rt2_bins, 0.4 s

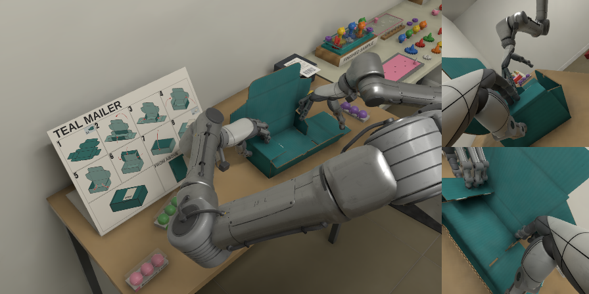R 550 -134 80, -8 -2 -100, 93 35 -8, 104, tips 8 -15 130, 25 113 135, 6 119 132, -11 118 129. L 578 95 72, 7 -53 -85, 1 85 -53, 45, tips 14 -20 134, 25 -81 135, 6 -82 135, -11 -81 132. Base. Camera -121 698 916, 61 -41 -68, -56 -83 0

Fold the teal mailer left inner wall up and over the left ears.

0 125 137 125 129 119 97 0 128 128 128 128 128 128 128 127 128 128 128 128 128 128 128 128 128 128 181 128 128 128 128 128 128 128 128 128 128 128 128 128 128 128
